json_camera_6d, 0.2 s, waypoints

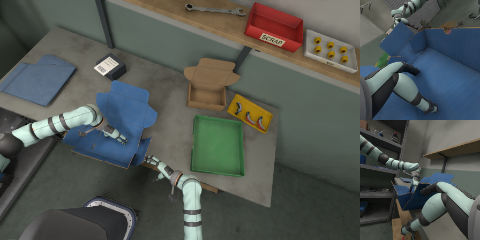R -135 223 792, -82 22 54, -33 -93 -13, 81, tips 13 -10 103, 17 88 104, 4 90 105. L -326 99 893, -14 46 87, -95 -33 2, 81, tips 13 7 103, 18 -89 104, 4 -92 105. Base. Camera 1757, 15 -41 -90
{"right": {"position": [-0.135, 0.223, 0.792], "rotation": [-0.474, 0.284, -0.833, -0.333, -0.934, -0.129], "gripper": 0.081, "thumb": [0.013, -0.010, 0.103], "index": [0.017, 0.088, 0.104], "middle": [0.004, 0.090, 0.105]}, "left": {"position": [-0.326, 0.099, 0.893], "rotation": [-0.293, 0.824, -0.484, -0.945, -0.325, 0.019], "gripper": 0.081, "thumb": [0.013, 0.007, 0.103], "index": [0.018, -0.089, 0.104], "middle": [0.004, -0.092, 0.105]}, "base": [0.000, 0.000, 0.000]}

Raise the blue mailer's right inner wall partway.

{"right": {"position": [-0.155, 0.207, 0.787], "rotation": [-0.481, 0.429, -0.765, -0.414, -0.880, -0.233], "gripper": 0.081, "thumb": [0.013, -0.010, 0.103], "index": [0.019, 0.092, 0.102], "middle": [0.004, 0.089, 0.105]}, "left": {"position": [-0.329, 0.102, 0.902], "rotation": [-0.288, 0.822, -0.491, -0.944, -0.329, 0.003], "gripper": 0.070, "thumb": [0.015, 0.006, 0.104], "index": [0.019, -0.089, 0.105], "middle": [0.003, -0.085, 0.107]}, "base": [0.000, 0.000, 0.000]}
